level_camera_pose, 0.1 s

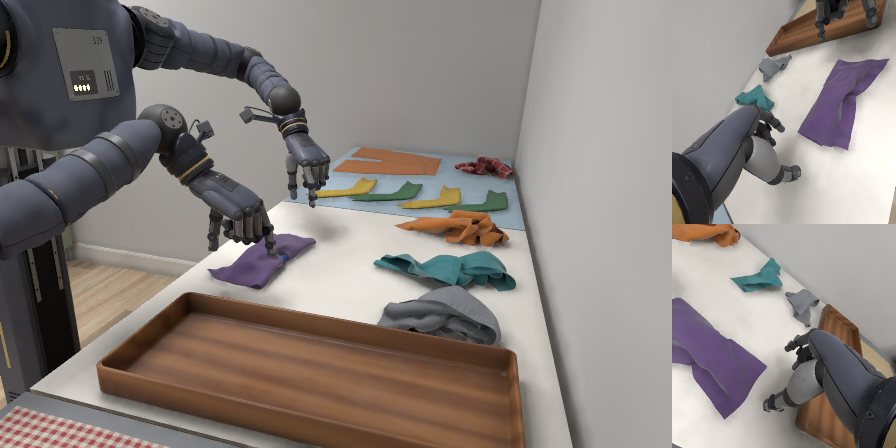R -143 319 752, 3 99 10, 98 -1 -21, 59, tips 15 -4 125, 15 96 126, 6 43 74, -10 40 66, -21 39 60. L -60 313 1023, 1 100 -6, -57 6 82, 41, tips 15 -9 124, 15 -85 125, 7 -44 74, -10 -41 66, -21 -39 60. Base. Camera 401, 1 34 94, 100 -4 0
R464580438503599510598499479059t500500500i500500500m500500500r500500500l500500500 L485578506501600494443506582041t500500500i500500500m500500500r500500500l500500500 B500500500

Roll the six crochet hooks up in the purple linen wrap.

R464581440504599511597498476056t500501500i500500499r500500501 L485579503498600492433504574047t500503500i500497500m500501500
